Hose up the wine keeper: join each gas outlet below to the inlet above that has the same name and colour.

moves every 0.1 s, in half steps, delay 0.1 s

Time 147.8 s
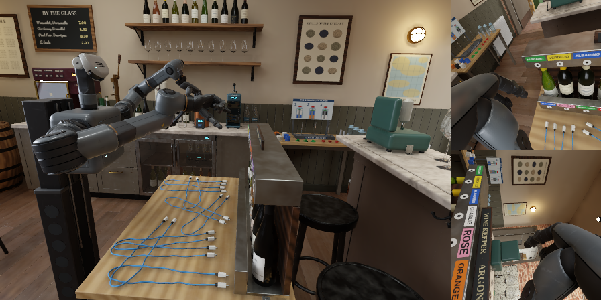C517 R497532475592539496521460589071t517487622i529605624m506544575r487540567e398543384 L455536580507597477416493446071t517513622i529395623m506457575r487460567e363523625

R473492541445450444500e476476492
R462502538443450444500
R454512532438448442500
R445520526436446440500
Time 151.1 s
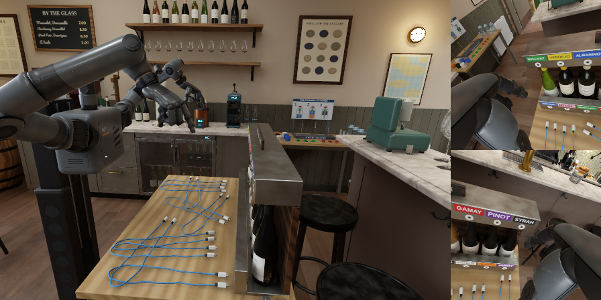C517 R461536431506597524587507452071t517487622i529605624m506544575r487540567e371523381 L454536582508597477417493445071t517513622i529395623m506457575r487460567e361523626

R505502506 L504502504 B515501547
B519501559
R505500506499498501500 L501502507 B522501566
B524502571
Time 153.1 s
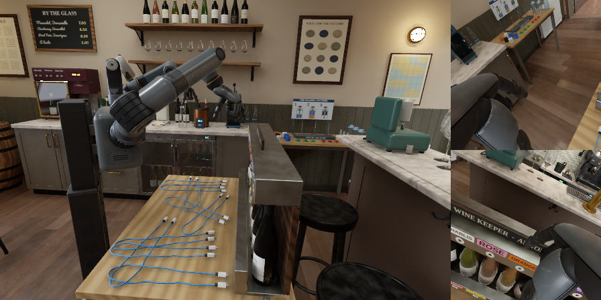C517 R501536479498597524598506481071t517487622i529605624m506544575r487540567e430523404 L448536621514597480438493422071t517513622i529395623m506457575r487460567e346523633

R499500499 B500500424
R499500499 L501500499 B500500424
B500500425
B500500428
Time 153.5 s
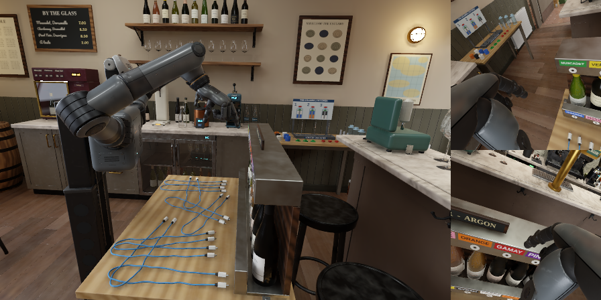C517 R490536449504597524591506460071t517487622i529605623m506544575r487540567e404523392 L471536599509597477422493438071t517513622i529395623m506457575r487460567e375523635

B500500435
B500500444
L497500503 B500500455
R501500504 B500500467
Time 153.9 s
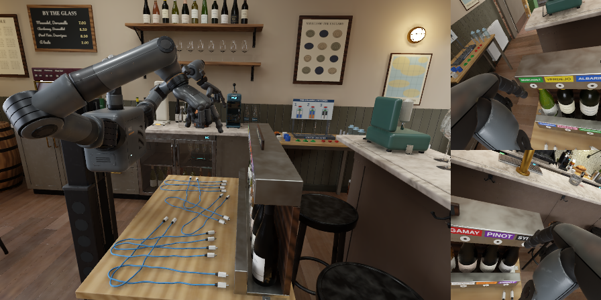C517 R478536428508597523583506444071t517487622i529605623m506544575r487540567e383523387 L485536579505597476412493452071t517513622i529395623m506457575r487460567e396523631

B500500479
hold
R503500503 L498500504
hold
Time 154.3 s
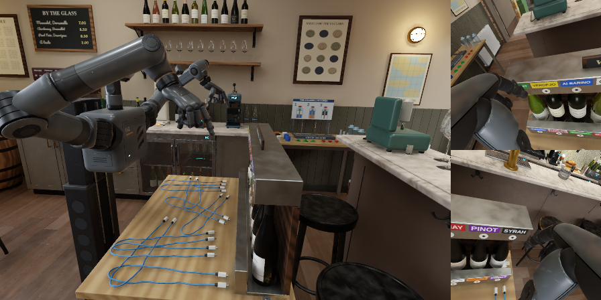C517 R475536424509597523581506441071t517487622i529605624m506544575r487540567e379523386 L487536575504597476411493456071t517513622i529395623m506457575r487460567e401523630

hold
L500500500
R499500499
hold
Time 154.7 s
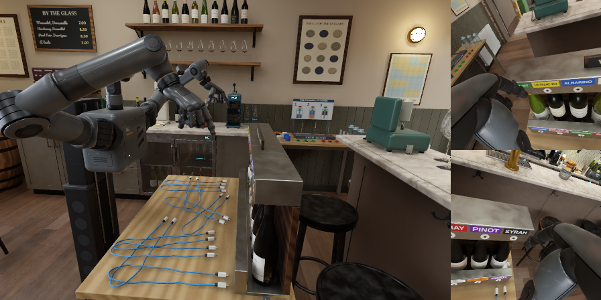C517 R475536425509597523581506441071t517487622i529605624m506544575r487540567e379523386 L487536575504597476411493456071t517513622i529395623m506457575r487460567e400523630

hold
hold
R504524496500504500500t500505502i499490502 L498526515500494503500t500495502i499511502
R510552493500508500500t500511502i499484500 L496552528500486506500t500489502i499516500
R513576491500516500500i499485498 L494574541495472510500i499515498
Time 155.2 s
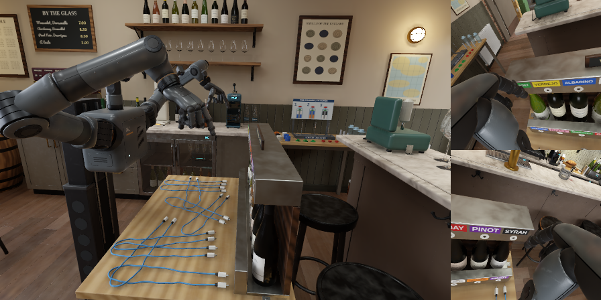C517 R476540424509597522580506440065t517489623i528599625m506544575r487540567e378523386 L487540577504597476412492453065t517511623i528401625m506457575r487460567e397523630

R517592487500526500500t500510500i499488492 L494588549492458515500t500490500i499512491
R519604485500534500500t500509496i499489486 L494590552492452518500t500491496i499512485
R522610485500538500500t500511491i499489487 L494588549491448519500t500490491i499511488
R523612484500542500500t500512485i499490492 L495586545489446518500t500488485i499510493
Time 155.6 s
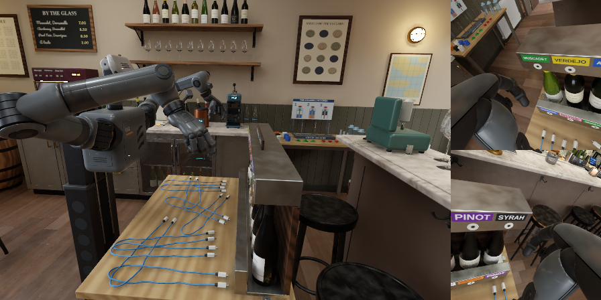C517 R480560421513597520565507424041t517504622i527580614m506544575r487540567e380524386 L485558588501596472433480429041t517496622i527421613m506457575r487460567e393523630

R522614485500546500500t500511487i499490497 L494582544487446515500t500489487i499510498
R520612484500550500500t500510492i499495500 L493580542484448515500t500489492i499506499
R520612484500550500500t500510497i500495500 L494578544483448513500t500489497i500505500
R522612485501550499500t500510499i500496500e575538501 L494578544483446511500t500490499i500504500
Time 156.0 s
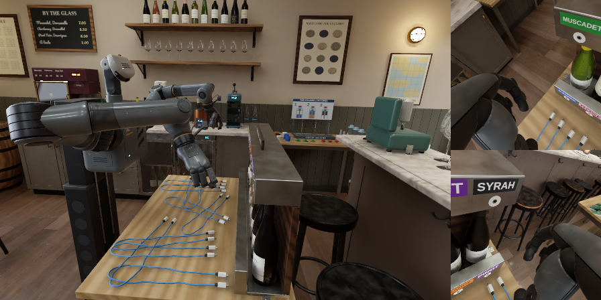C517 R485585417519597515535507407022t517518608i526570609m506544575r487540567e394531384 L484576597503592462469464412021t517482608i526431609m506457575r487460567e393524631

R523612487501552499500t500505499i499494498m500500499r500500499 L493580542481448509500t500496499i499506498m500500499r500500499
R522612488500552500500t500497500i500498500m500501500r500500499 L493582545480448508500t500503500i500502500m500499500r500501500
R519614488500550500500t500500501m500500501r500500501 L494586546480448505500t500499500r500500501
R515614489500548500500t500502500m500500501r500500501 L492592551479448503500i500498501m500500501r500500501
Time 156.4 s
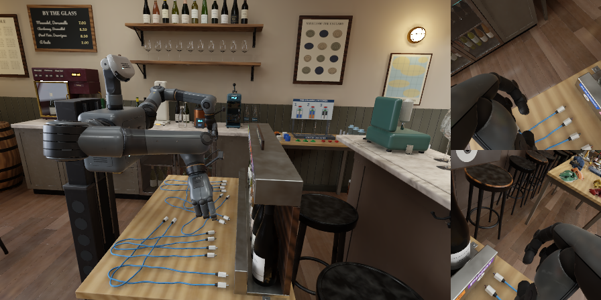C517 R489611414523597507498508400015t517523607i526565608m506544575r487540566e411542387 L483594606514587452508451413015t517477607i526436608m506456574r487460566e393524631

R513616491500546500500t500504500 L492594551480452502500t500496500
R512614495501542499500t501505498i500495498m500500499r500500499 L493584545486464499500t501494498i500507497m500500499r500500498
R507612496501538499500t501512495i499487494m500499497r500500497 L496568537493478498500t500499500i500500501m500500499r500500499
R507602496501532499500t500501500i500498500m500500499r500500499 L495538521497490500500i500499501m500501500
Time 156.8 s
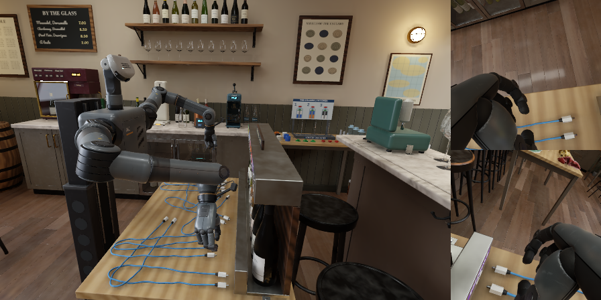C517 R492636412524597500465509407009t518528607i525563608m506544575r487540567e422557392 L482613616529580448534441427008t518472607i525438608m506456575r487460566e394526631

R506588497500524500500i500505502m500500501r500500501 L497512506m500500501r500500501
R503568497500514500500t499494503
R501550499501506499500m500500501
R501526499
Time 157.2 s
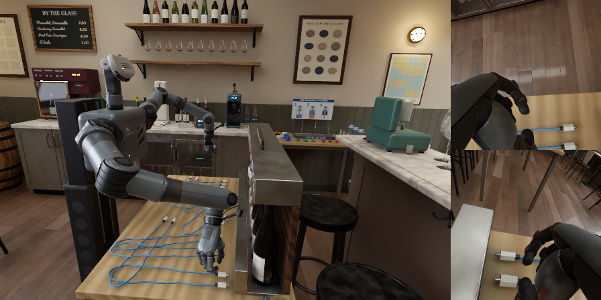C517 R493655411524597497450509414010t517527608i526565608m506544575r487540567e427566397 L481616618531580449536440428011t517473607i526435609m506456575r487460567e394526631

hold
R500500500
hold
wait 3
R500498500
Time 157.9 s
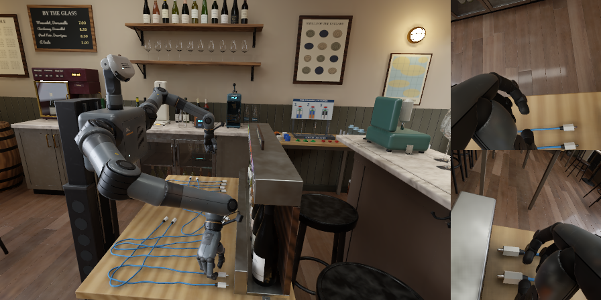C517 R493656411524597497450509414011t517527608i526565609m506544575r487540567e427567397 L481616618531580449536440428011t517473607i526435609m506456575r487460567e394526631

hold
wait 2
R496514501
R493526504t500503500i500498501
R493530504t500505500i499496501
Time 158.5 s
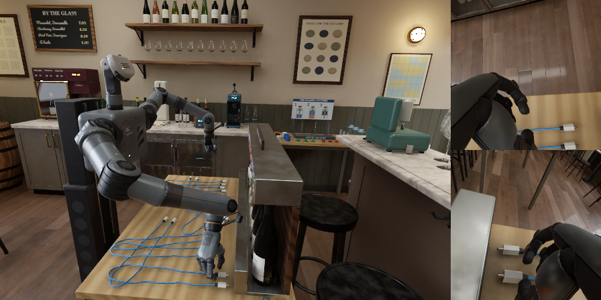C517 R492660412524597497450509414009t517528608i526564609m506544575r487540567e427568398 L481616618531580449536440428011t517473607i526435609m506456575r487460567e394526631

R497524503500498500500i499495500
Ri499494500
R499508501
R500506500500500500500t500501500i499496501
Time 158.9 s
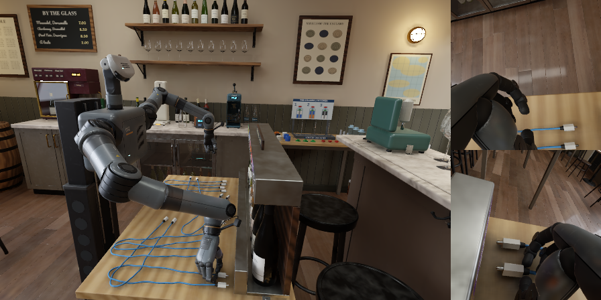C517 R492661412524597496451509413002t517532608i525558608m506544575r487540567e427569398 L481616618531580449536440428011t517473607i526435609m506456575r487460567e395526631

Rt500502500i500496501
Rt500503500i500496501
Rt500504500i500501500
Rt500500499i500499500
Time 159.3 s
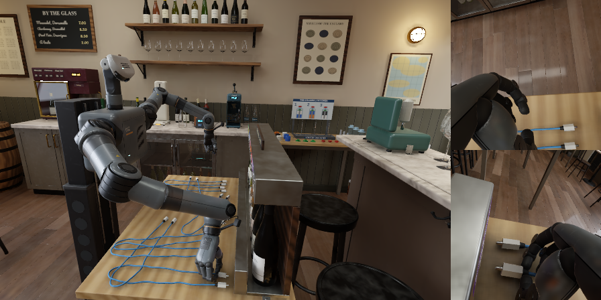C517 R492661412524597496451509413000t517534608i525555609m506544575r487540567e427569398 L481616618531580449536440428011t517473607i526435609m506456575r487460567e395526631

Rt501504497i500495497m500500498r500500498
R500504500t501508496i499490495m500500497r500500497
R499490501t502512495i499489494m500500497
R496474501506500500500t502512495i499489494m500500497r500500497
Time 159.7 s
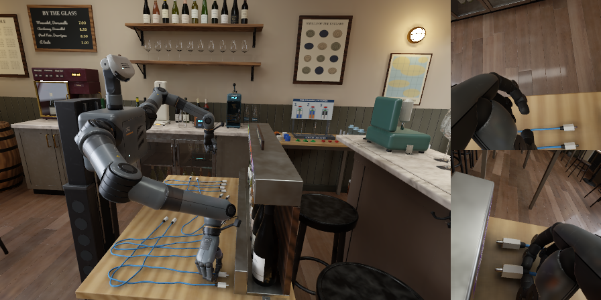C517 R492660412524597497451509413000t517535606i525553608m506544572r487540564e427569398 L481616618531580449536440428011t517473607i526435609m506456575r487460567e394526631

R490468498523498498500t502510496i499491495m500500497r500500497
R482472498541498497500t502506498i500494498m500500497r500500497
R477480496551498496500m500500497r500500497
R477486496554500496500t502507497i499493496m500500497r500500497
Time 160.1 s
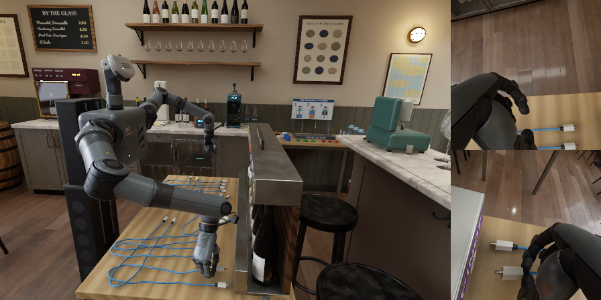C517 R489655413526594521452531418000t516535607i524553609m506544569r487540561e417563390 L481616618531580449536440428011t517473607i526435609m506456575r487460567e394526631

R476492498555500498500t502509496i499491495m500500497
R475494496552500498500t503511495i499490494m500500497r500501498
R470492495540500496500t503512495i499489494m500500497r500501498
R466494496527500497500t503513494i499488493m500501498
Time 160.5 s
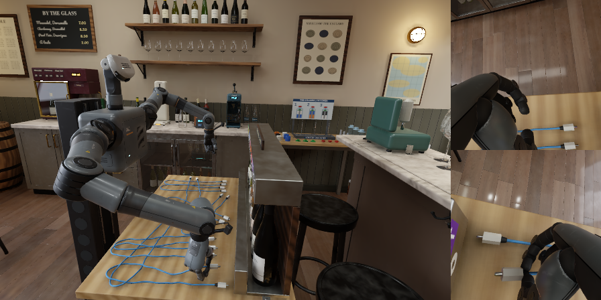C517 R483653413528581552453559434000t516535607i524553608m506544565r487541558e405560385 L481616618531580449536440428011t517473607i526435609m506456575r487460567e394526631

R476496498516500499500t503510496i499491495m500501498r500501499
Rt503506498i500494497
Rr500501499
Rr500501499
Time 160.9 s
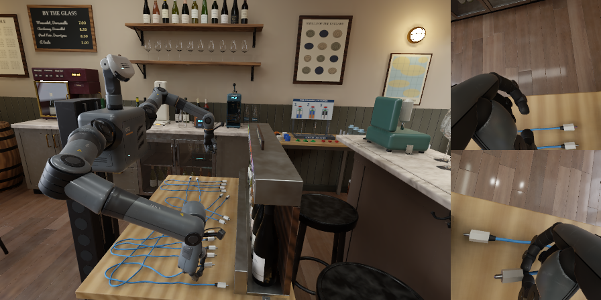C517 R480652412529577557453563439000t515535608i524552609m506545563r487542557e401559383 L481616618531580449536440428011t517473607i526435609m506456575r487460567e394526631

Rt503507497
hold
R497502500
R497502500
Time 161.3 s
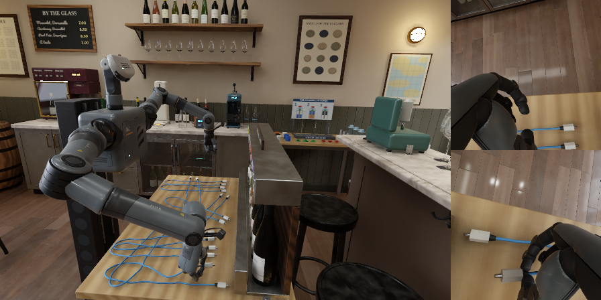C517 R480652412528577557453563439000t515535608i524553609m506545563r486543556e402559383 L481616618531580449536440428011t517473607i526435609m506456575r487460567e394526631

R497502500
hold
hold
hold
R523502498501504501500
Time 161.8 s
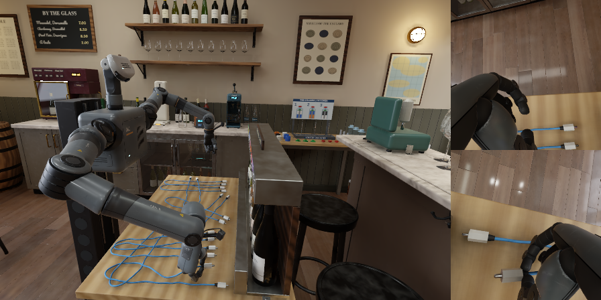C517 R480653412528577557453563438000t515535608i524553609m506545563r486543556e401559383 L481616618531580449536440428011t517473607i526435609m506456575r487460567e394526631

R545504496500506503500
R560504494501508504500
R561504492501508504500t503509496i499493495
R551504493501508501500t503508497i500493496
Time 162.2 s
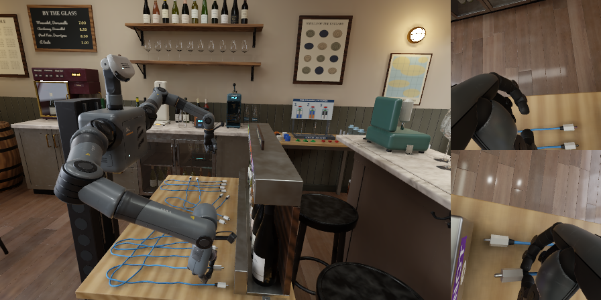C517 R491654411529577557448563442000t515535608i524553609m506545563r486543556e410565387 L481616618531580449536440428011t517473607i526435609m506456575r487460567e394526631

R536502494501506501500t503509496i499492495
R523500495t503510495i499491494
R517500498500500497500t503507497i500494496
R514500501500500494500
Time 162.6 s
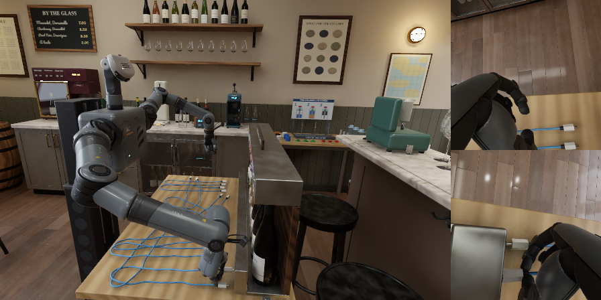C517 R497654410530576557446563444000t515535607i524553609m506545563r486543556e415568390 L481616618531580449536440428011t517473607i526435609m506456575r487460567e394526631

R514496501502500490500t503507497i499493496
R517496501503500489500t504509496i500492495
R521496502505500490500t504510496i499490494 L501500501
R525494504t504511495i499489493
